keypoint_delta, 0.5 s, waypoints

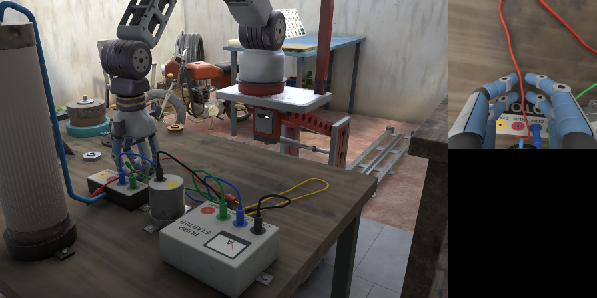R -196 370 781, 0 100 -1, 89 -1 -46, 9, tips 18 -13 146, 18 12 147, -18 13 147, -18 -15 146. Camera 395, 0 38 93, 100 1 0

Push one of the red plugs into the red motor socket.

R500500500508500496492500504t500508500i500491500m500491500r500507500
